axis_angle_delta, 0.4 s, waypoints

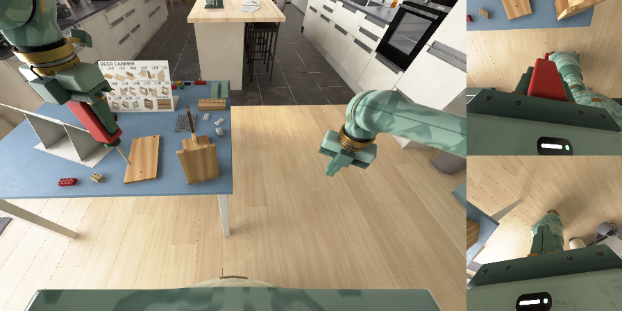R 400 -283 291, 0 -1 -100, -50 -86 1, 0. L 401 281 468, 1 2 -100, -24 -97 -2, 42. Base. Head 0 50. Camera 109 -2 711, 64 0 -77, 0 -100 0

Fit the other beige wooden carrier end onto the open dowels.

right position: -0.1 0.1 0.1; rotation: -0.96 0.27 -0.01 0.1; gripper: 0.5
left position: 0.0 0.1 0.1; rotation: -0.98 0.18 -0.04 0.1; gripper: 3.2
base: 1.5 1.4 1.6
